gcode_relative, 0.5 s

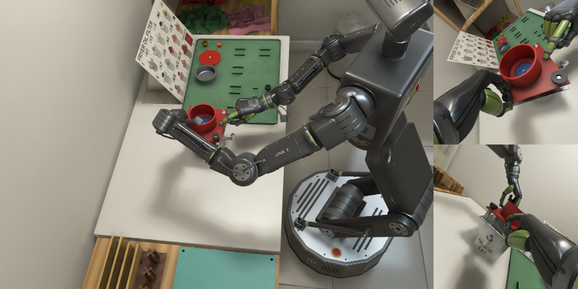R 443 211 875, 39 43 -82, 56 60 58, 0, tips 33 78 94, 29 110 121, 6 40 64, -10 38 58, -22 38 55. L 557 369 925, -1 -1 -100, -57 82 0, 24, tips 17 -29 124, 23 -68 125, 6 -69 125, -9 -40 63, -21 -39 57. Base. Camera -161 921 2087, 41 -40 -82, -79 -61 -9

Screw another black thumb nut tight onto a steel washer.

T1 G91 G1 X-0.1 Y0.1 Z0.0
T2 G91 G1 X-1.3 Y-1.9 Z-0.7 A0.6 B0.0 C52.0 S20.8
T2 M100 (thumb) -0.6 -0.9 -1.0
